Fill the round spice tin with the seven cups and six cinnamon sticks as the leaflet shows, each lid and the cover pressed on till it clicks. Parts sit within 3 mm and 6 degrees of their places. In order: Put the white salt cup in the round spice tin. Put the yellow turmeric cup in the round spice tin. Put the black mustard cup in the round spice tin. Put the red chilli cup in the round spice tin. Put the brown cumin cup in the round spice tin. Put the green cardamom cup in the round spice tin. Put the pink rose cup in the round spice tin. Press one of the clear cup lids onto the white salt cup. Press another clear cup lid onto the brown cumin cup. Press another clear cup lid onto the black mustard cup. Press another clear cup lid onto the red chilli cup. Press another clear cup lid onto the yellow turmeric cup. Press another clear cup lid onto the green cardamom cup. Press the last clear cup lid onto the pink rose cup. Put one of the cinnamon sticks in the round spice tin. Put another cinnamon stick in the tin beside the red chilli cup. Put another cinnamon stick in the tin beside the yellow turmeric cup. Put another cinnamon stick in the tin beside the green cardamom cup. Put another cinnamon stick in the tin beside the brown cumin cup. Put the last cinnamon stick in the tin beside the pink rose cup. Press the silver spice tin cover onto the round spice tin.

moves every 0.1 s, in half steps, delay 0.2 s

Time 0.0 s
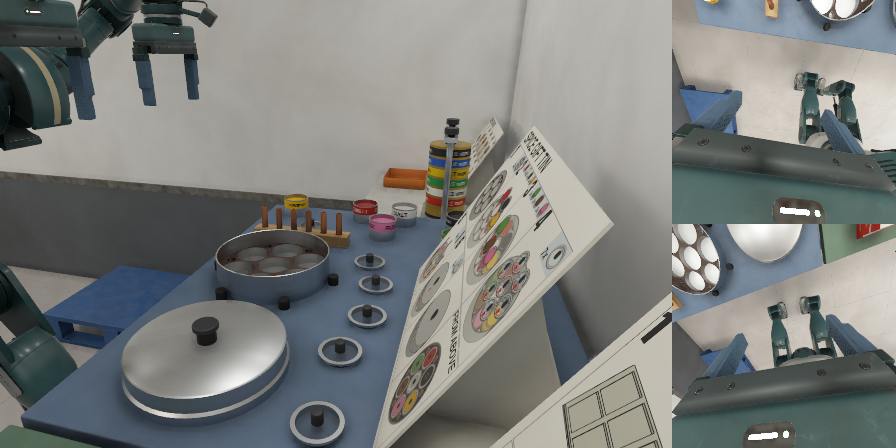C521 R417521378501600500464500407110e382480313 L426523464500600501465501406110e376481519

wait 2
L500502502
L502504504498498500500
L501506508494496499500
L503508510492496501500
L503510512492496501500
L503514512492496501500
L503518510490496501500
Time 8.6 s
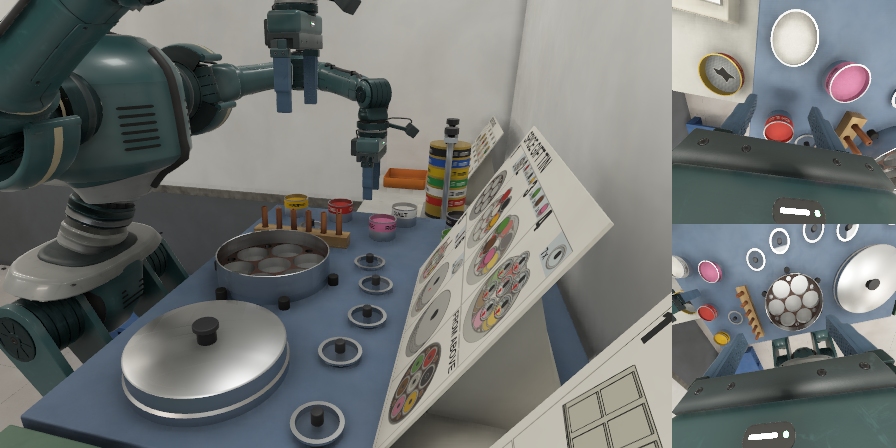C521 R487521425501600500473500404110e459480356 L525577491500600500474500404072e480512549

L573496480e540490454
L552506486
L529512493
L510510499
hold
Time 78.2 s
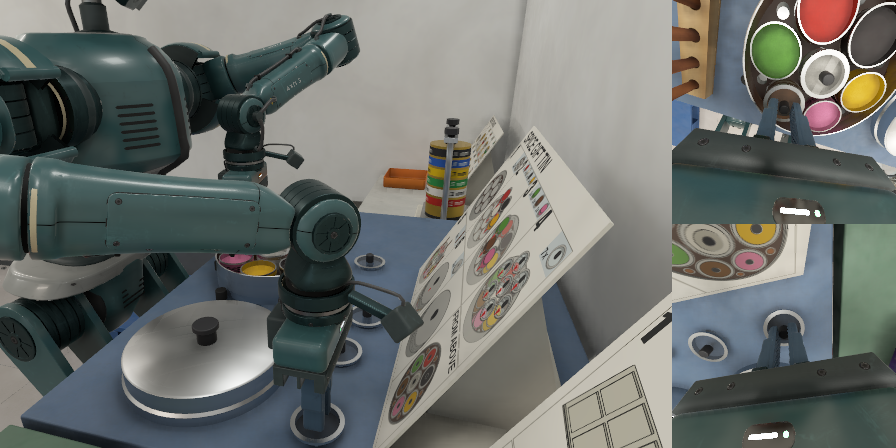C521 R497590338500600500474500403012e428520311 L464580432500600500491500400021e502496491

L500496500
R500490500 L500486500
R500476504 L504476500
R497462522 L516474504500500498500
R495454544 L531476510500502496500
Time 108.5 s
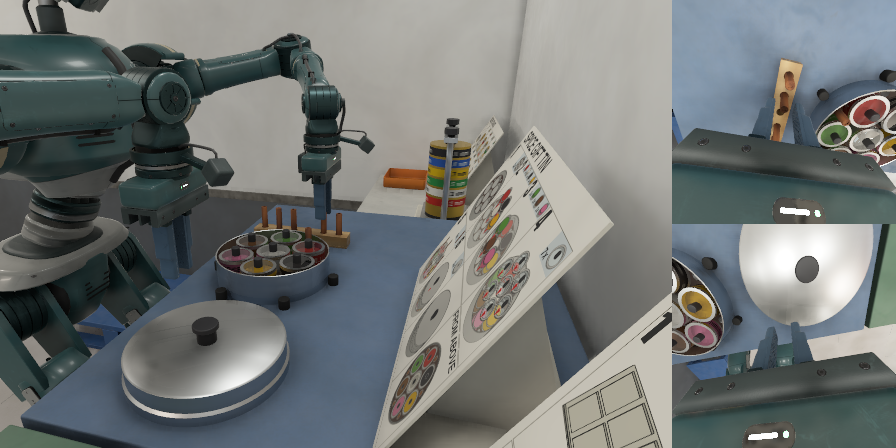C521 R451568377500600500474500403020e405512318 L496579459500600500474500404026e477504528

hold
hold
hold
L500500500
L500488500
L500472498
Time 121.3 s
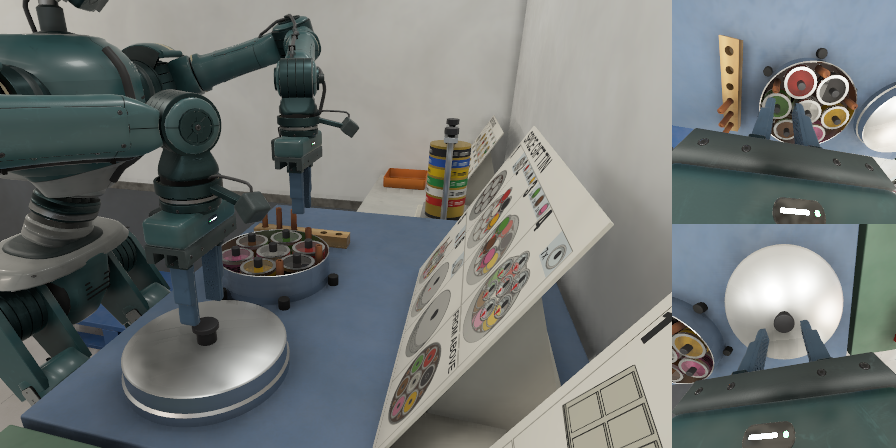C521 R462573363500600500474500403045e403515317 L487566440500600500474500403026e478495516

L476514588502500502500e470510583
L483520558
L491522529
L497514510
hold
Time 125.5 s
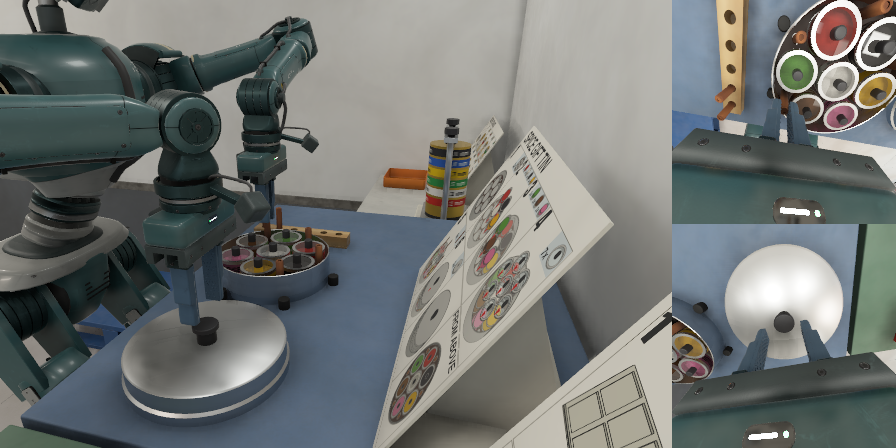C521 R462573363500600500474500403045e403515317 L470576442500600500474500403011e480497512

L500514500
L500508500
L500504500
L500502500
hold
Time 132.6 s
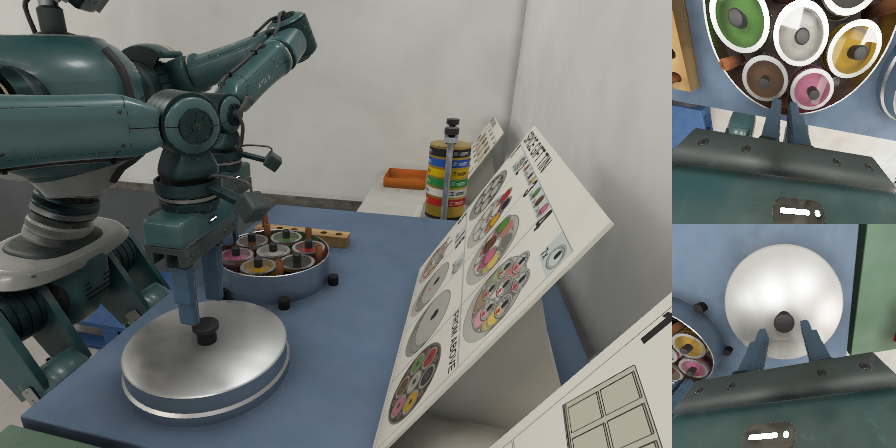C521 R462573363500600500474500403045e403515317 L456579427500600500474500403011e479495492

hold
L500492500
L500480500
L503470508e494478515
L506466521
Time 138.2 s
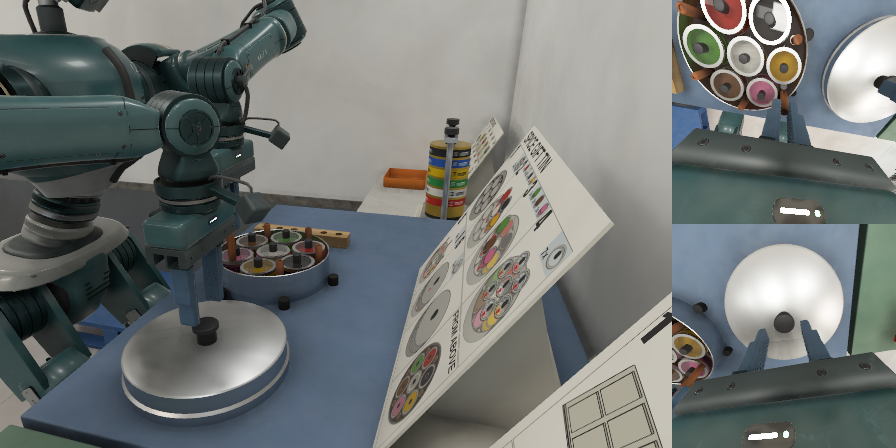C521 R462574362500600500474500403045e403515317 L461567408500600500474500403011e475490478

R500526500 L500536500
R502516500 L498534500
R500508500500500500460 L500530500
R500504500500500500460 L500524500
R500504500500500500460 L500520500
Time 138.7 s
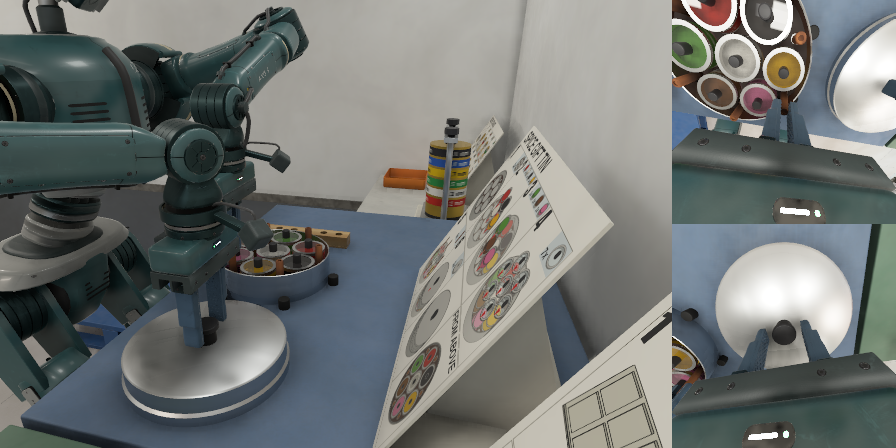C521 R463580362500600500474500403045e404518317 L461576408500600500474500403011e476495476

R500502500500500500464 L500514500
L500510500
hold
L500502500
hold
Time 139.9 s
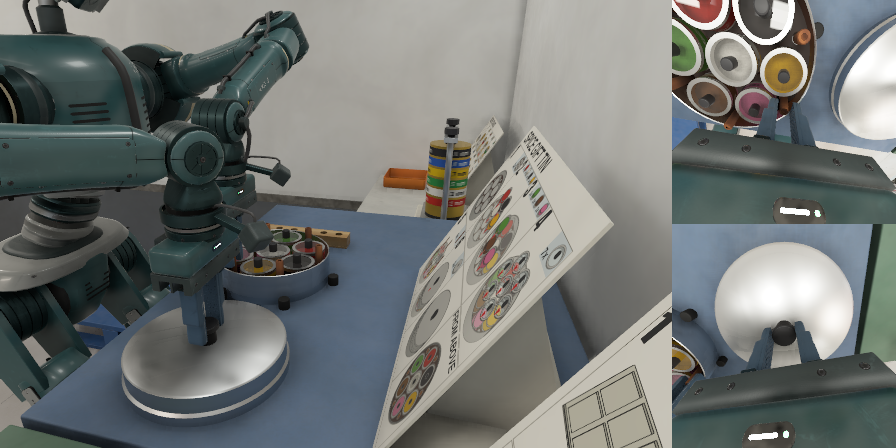C521 R463580362500600500474500403031e404518317 L461579408500600500474500403019e476496475

R500496500 L502474504
R500484500 L505470513
R501462506 L508470533
R502440514e507470505 L513474562
R507430529 L519478583
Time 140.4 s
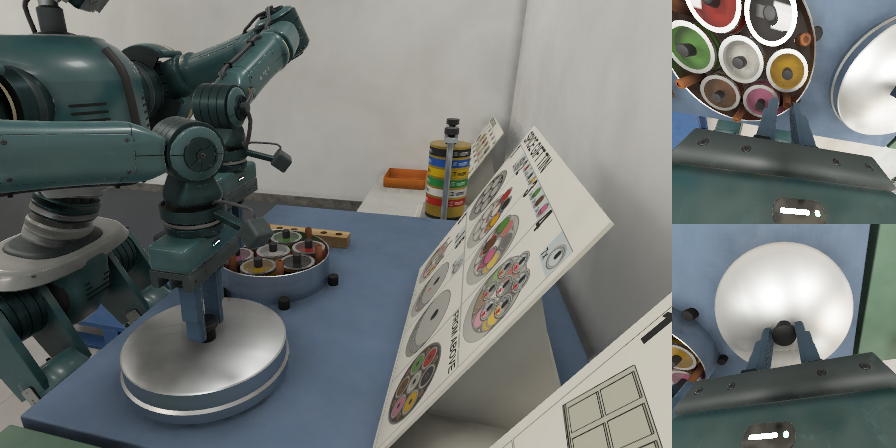C521 R463578362499600500474500403031e403517317 L462573409500600500474500403019e476494478

R511434548 L523482595
R513446564 L525486600e500486601
R515460578 L523490599e492488600
R518472591 L523490599e488498603
R519482597 L523492599e482504605
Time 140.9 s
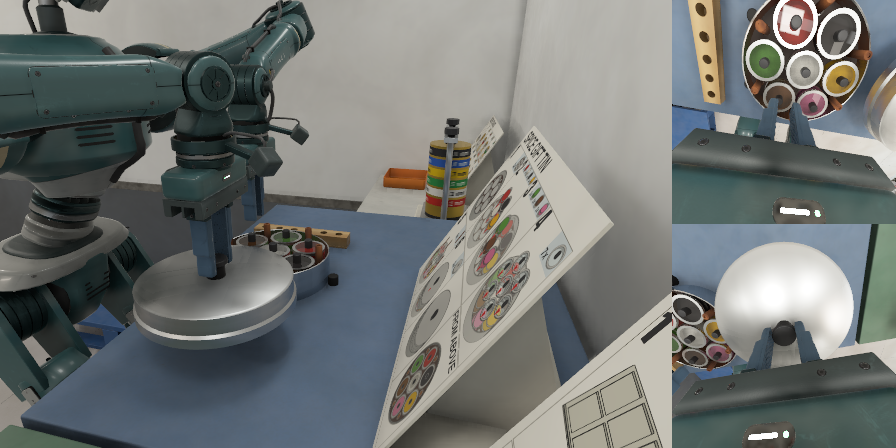C521 R465562377500600500474500403031e414509323 L468568436500600499474499403019e477489506

R519490597 L525494600e474506604
R516496590 L523494599
R512500572 L521496595
R507508545 L520500589
R503508523 L518504571
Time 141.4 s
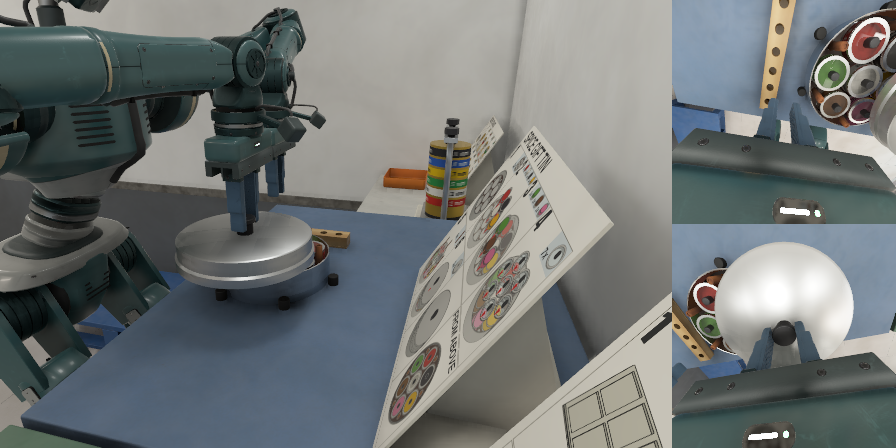C521 R470559401499600500474500403031e431505337 L474566463500600499474499403019e470492535

R501504506 L511508544
L505508523
hold
hold
hold
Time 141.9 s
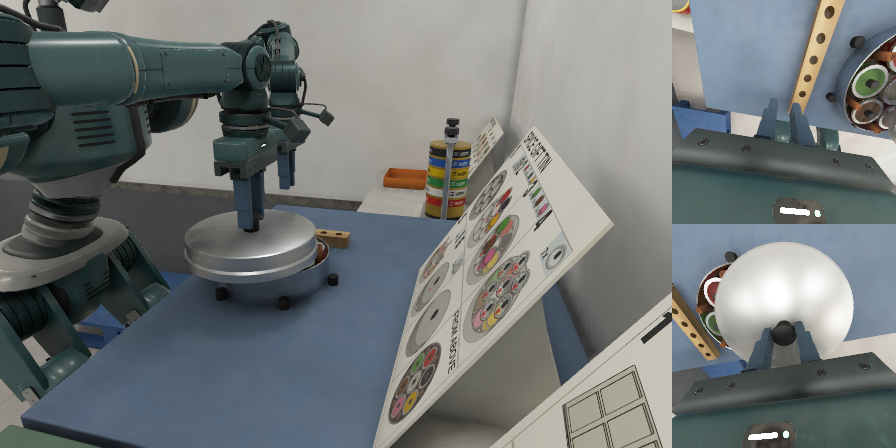C521 R470561403500600500474500403031e433506338 L477568474500600500474500403019e464496546

R503498512
R507500527
R514500550
R518502567
R518510569
R516518556e529502546
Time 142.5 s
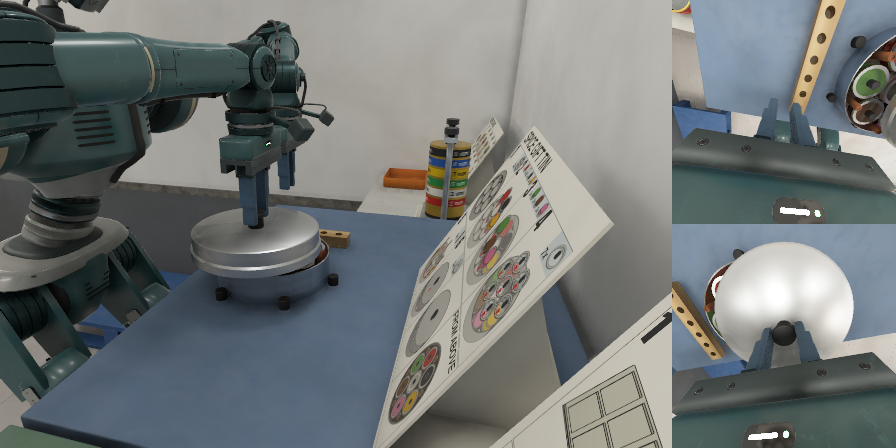C521 R473561411499600500474500403031e439506347 L477568474500600500474500403019e464496546

R508524533
R502524514
R502520504
R502514500
R500512500
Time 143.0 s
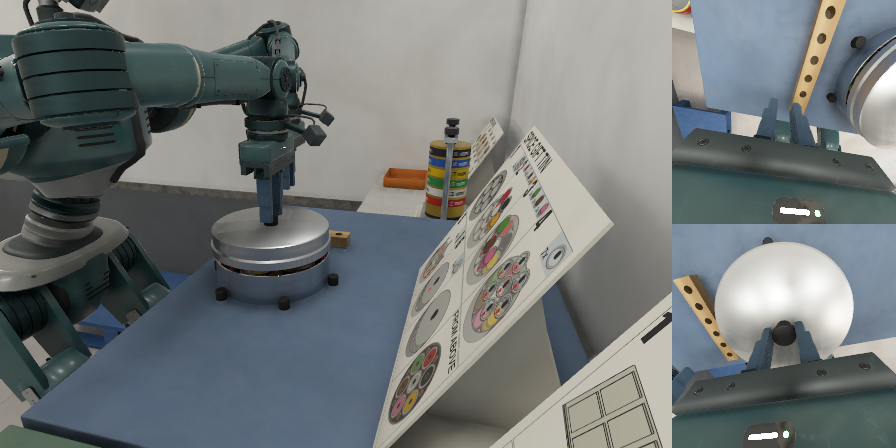C521 R475566422500600500474500403031e444508354 L477568474500600500474500403019e464496546

R498512500
R498510500
R500510498
R500512498
R500514500
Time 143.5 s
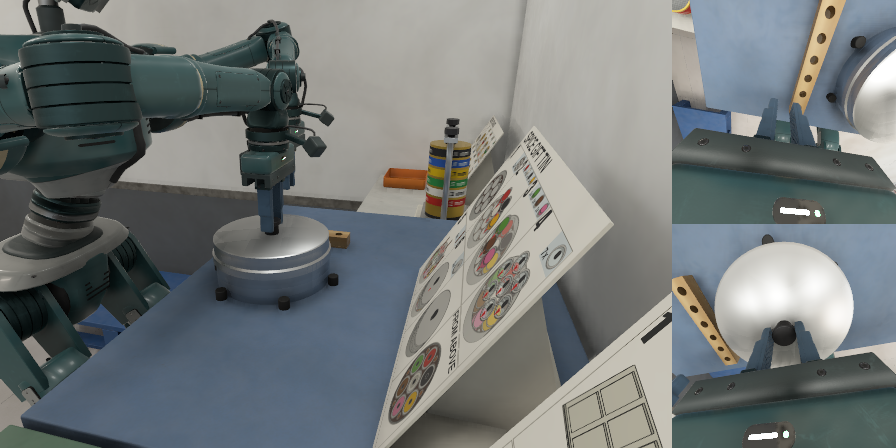C521 R475570422500600500474500403031e444510353 L477568474500600500474500403019e464496546

R500518500
R500524500
hold
hold
hold
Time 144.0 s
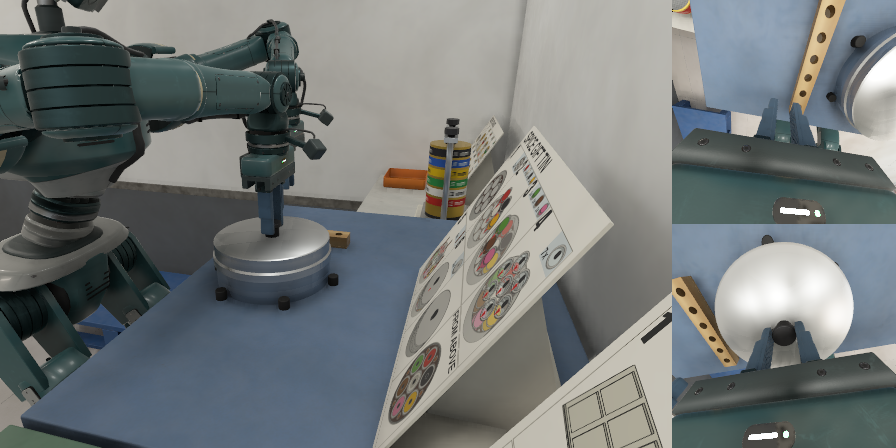C521 R476570422500600500474500403031e444510354 L477568474500600500474500403019e464496546

R498512500
R498504500500500500510
R498502500500500500507
hold
R500498500
R500496500
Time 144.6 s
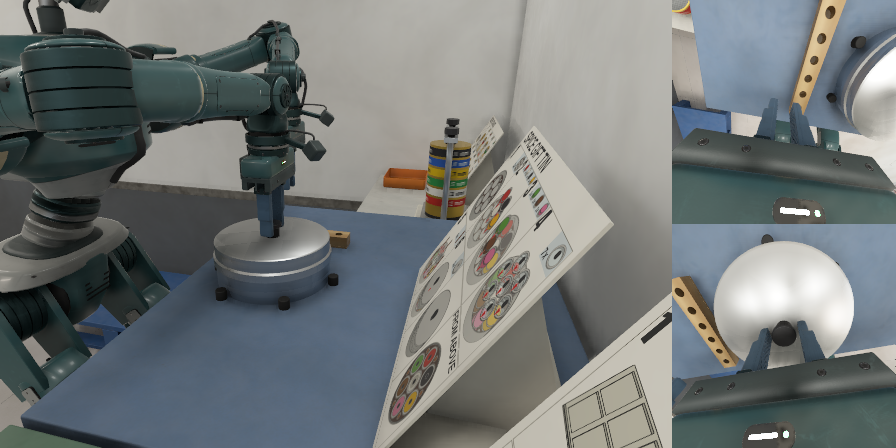C521 R475571422500600500474500403038e444510353 L477568474500600500474500403019e464496546

R500486500
R500472498
R499452492
R496436481
R490434461
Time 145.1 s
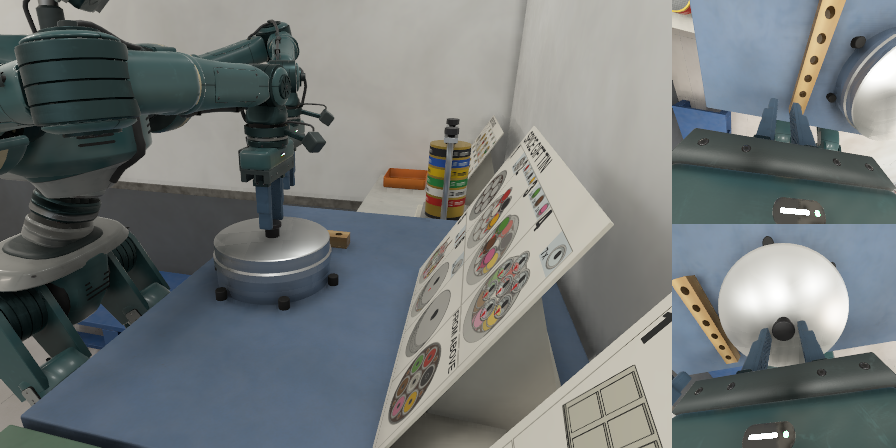C521 R475565421500600500474500403038e444507353 L477568474500600500474500403019e464496546

R485442440 L500500500
R479454419e449476438
R476466409
R476476411
R479484421
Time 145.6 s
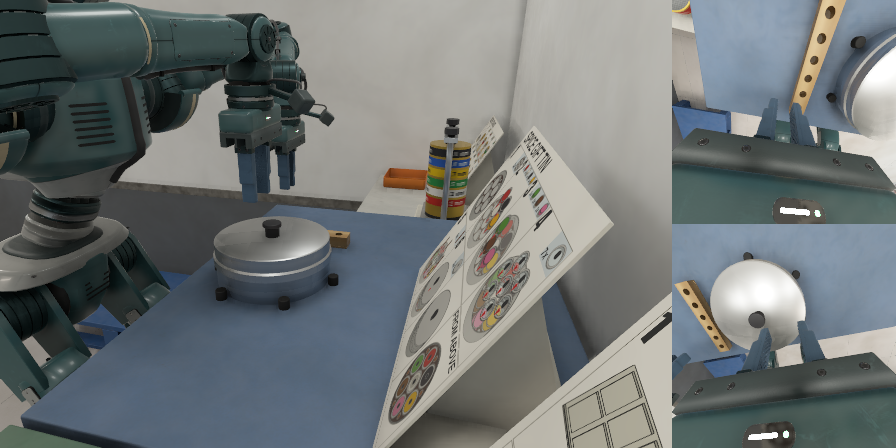C521 R471550403501600500474500403038e432501339 L477568474500600500474500403019e464496546

R484498444
R490506467
R496506485
hold
hold
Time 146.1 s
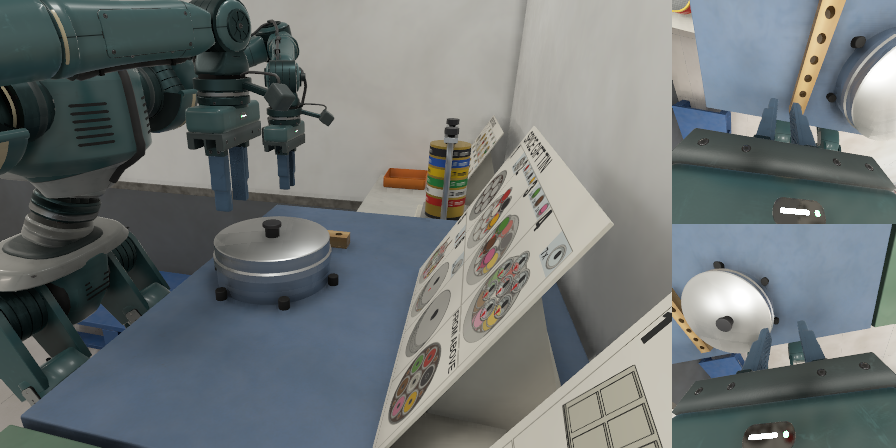C521 R467549390500600500474500403038e423503330 L477568474500600500474500403019e464496546

hold
hold
R502502500
hold
R502500500
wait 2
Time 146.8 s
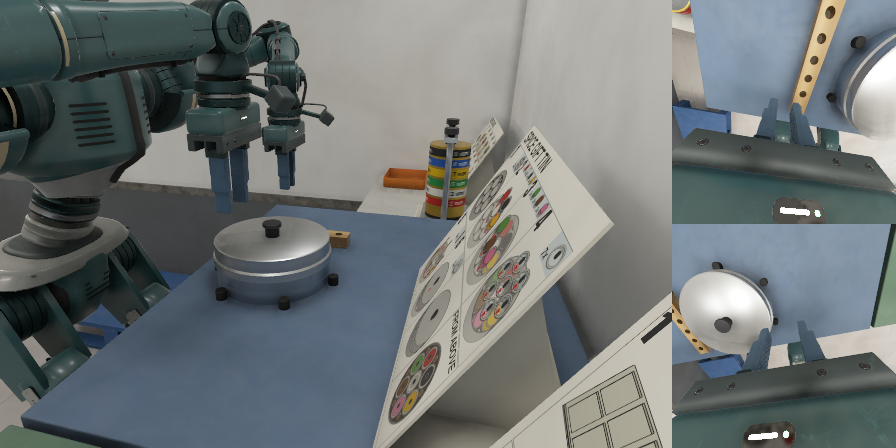C521 R467549390500600500474500403038e423503330 L477568474500600500474500403019e464496546

hold
hold
hold
hold
hold
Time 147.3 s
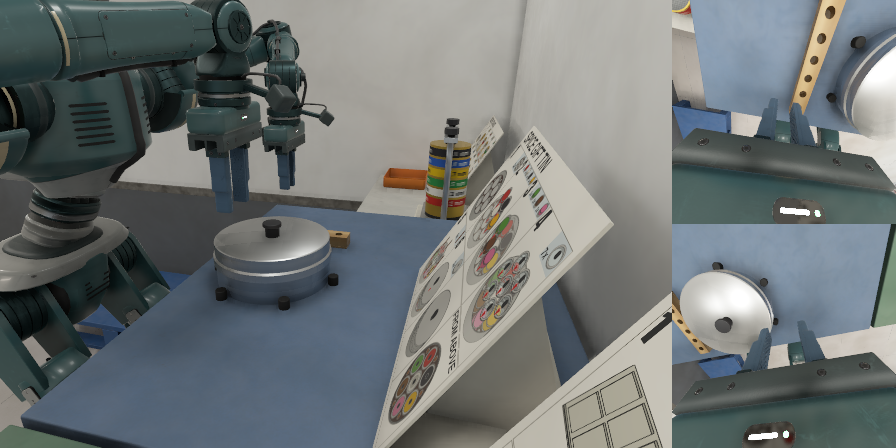C521 R467549390500600500474500403038e423503330 L477568474500600500474500403019e464496546

hold
hold
hold
hold
hold
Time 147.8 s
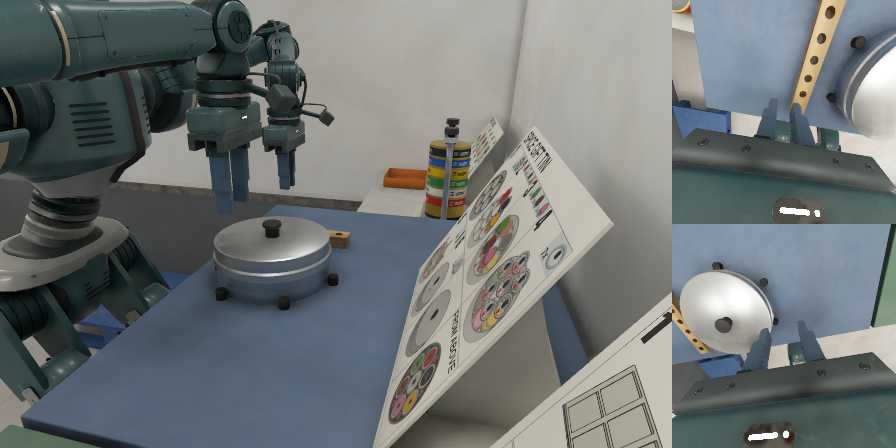C521 R467549390500600500474500403038e423503330 L477568474500600500474500403019e464496546

done
